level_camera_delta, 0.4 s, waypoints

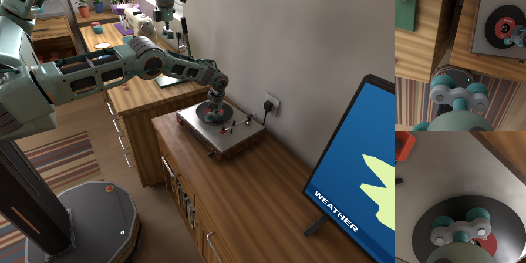R 76 618 780, -1 100 0, -100 -1 3, 0. L -118 302 911, 0 100 0, 47 0 -88, 40. Camera 701, 0 67 75, 100 0 0

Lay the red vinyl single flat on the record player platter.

R500509500500500500540 L500500500500500500500
